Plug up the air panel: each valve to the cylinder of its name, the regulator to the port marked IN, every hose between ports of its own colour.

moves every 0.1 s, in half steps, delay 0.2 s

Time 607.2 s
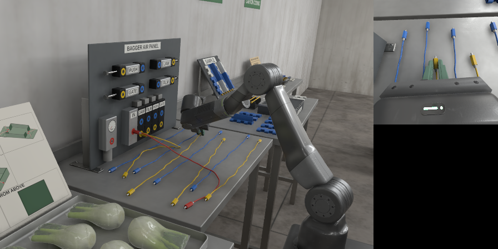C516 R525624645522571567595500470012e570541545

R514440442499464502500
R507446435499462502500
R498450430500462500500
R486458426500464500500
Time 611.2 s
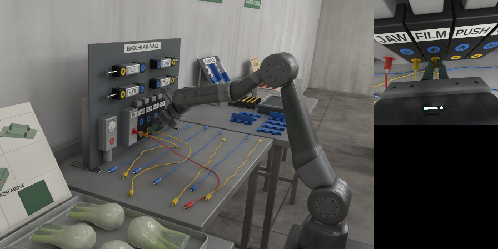C516 R471613602436571530542500591012e574534530

hold
R503498499500500500519
hold
hold
hold
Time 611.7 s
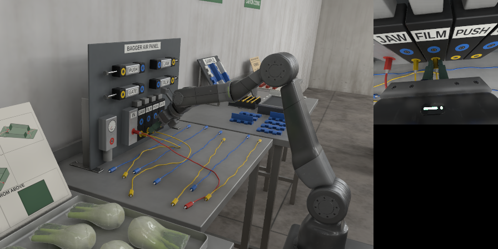C516 R471613602436570530542500591014e574534530

hold
hold
R512490496500504500500
R529474492500512500500
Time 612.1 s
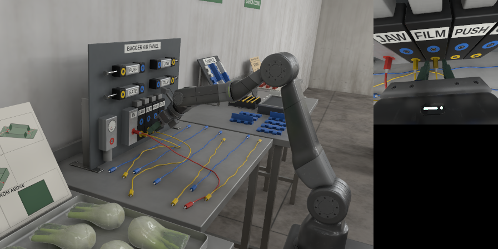C516 R471613602436571530542500591031e574534530

R548460507500520500500
R562456536500528500500
R566464564500534500500
R562476581500536500500
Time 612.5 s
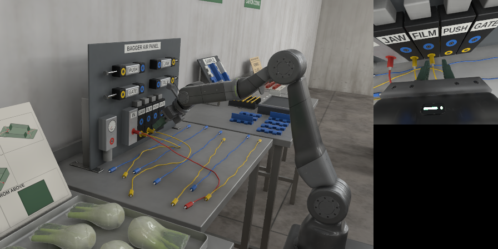C516 R481606605441571538555500584031e581530527

R555486591500538500500
R549494597500538500500
R543502599501538498500
R537508601503538499500
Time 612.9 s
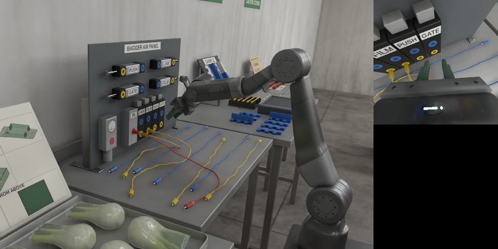C516 R494603627455571554578501563031e581531532

R534510601502538501500
R533512600500536500500
R533516600500536500500
R531520599502538501500
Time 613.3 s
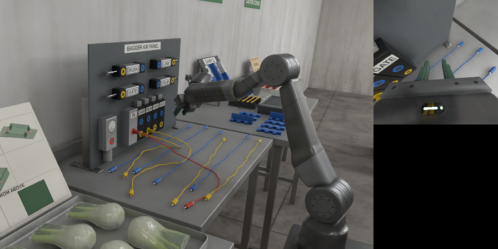C516 R501606650472571565592500539031e575538543

R531526599503538499500
R529530598501538498500
R528538590500536500500
R523546575502532501500
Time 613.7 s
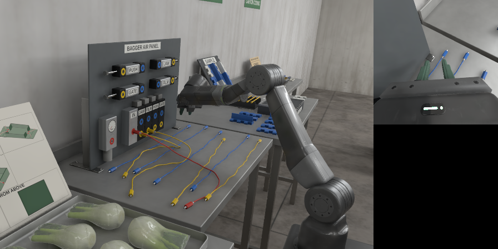C516 R507611669490571570599500515031e567550557

R516548553502528501500
R508542529503520499500
R502528511501512498500
R502510501
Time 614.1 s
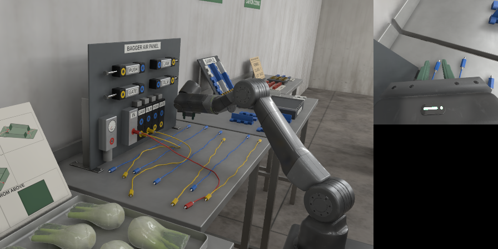C516 R510622682504571570600500494031e560563567

hold
hold
hold
hold
hold
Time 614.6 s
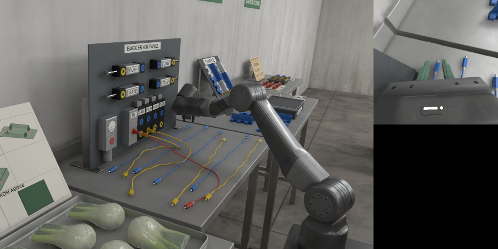C516 R510623682506571570600500492031e559565568

R501498496
hold
R499496497
hold
R499500497
R502512497
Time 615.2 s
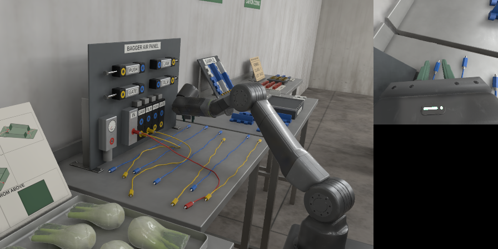C516 R510623682506571570600500492031e559565568

R502526497
R502530497
R501526496
R501512498
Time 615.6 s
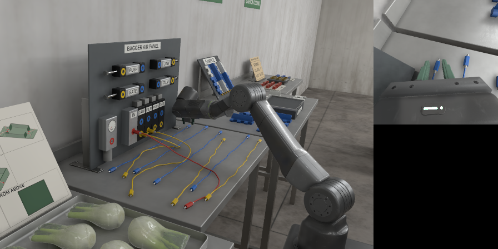C516 R510628682506571570600500492031e559566568

R501502498
hold
hold
R502498497502500501469
hold
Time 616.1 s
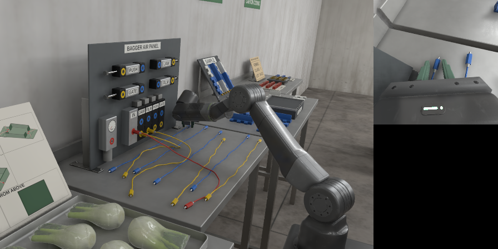C516 R510630682506571570600500492031e559566569

R501496498500500500500
hold
hold
hold
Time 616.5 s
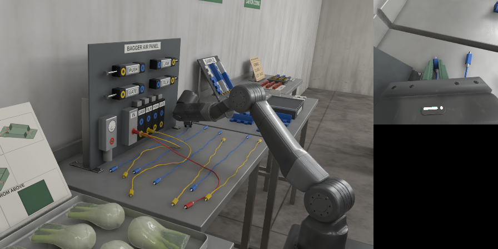C516 R510630682506571570600500492012e559566569

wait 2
R507476490500494500500
R513454477500488500500
R519436453500482500500
R519434431500476500500
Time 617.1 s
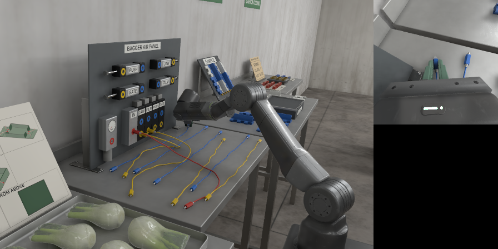C516 R511626680503571571600500496012e561561566

R516432417500472500500
R510438411500470500500
R503444407499470502500
R500446402497470501500
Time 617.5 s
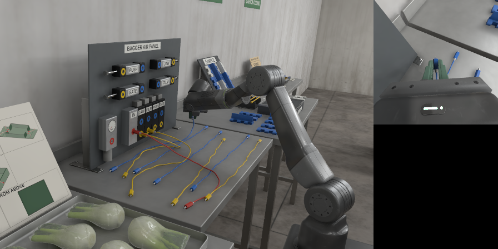C516 R515610661486570570598500519012e573543552

R495450399498472499500
R488456397500472500500
R483460398500470500500
R478464398500470500500
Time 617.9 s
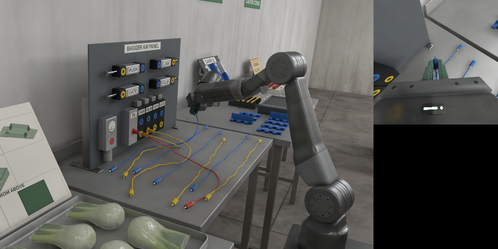C516 R513601642473571566593500538012e584531536

R472470396498470499500
R466474394498470499500
R458480396500470500500
R451486399499470502500
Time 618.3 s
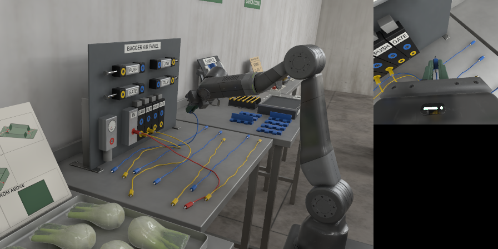C516 R506594617458571557580499560012e593526524

R442492405499468502500
R435500410500468500500
R425508418500470500500
R418516428498470499500
